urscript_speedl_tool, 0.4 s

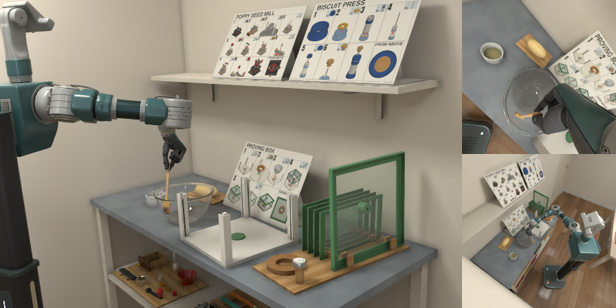R -274 472 1835, -25 92 -30, 59 39 70, 0, tips 15 38 124, 16 54 125, 7 45 63, -10 43 56, -22 41 51. Base. Camera 710, -1 23 97, 100 5 0

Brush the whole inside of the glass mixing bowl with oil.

speedl(in_tool([-0.001, 0.071, -0.112, 0.48, 0.05, 0.05]), a=5)
rq_move(254)
set_thumb([0.000, 0.000, 0.000])
set_index([0.000, 0.000, 0.000])
set_middle([0.000, 0.000, 0.000])
set_ring([0.000, 0.000, 0.000])
set_little([0.000, 0.000, 0.000])
set_base([0.000, 0.000, 0.000])
